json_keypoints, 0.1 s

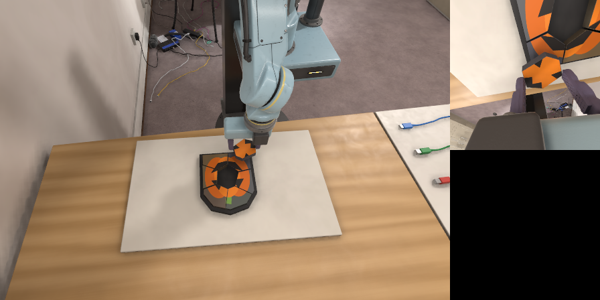R 486 -145 73, -1 1 -100, -9 -100 0, 55. Base. Camera 810 -260 575, -53 6 -84, 13 99 -1
{"arm": {"points": [487.2, -145.3, 193.3, 489.4, -107.1, 73.5, 482.5, -182.2, 73.1]}, "base": [0.0, 0.0, 0.000]}

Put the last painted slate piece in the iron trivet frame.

{"arm": {"points": [501.2, -171.8, 190.3, 492.1, -139.3, 70.6, 509.4, -202.8, 70.1]}}
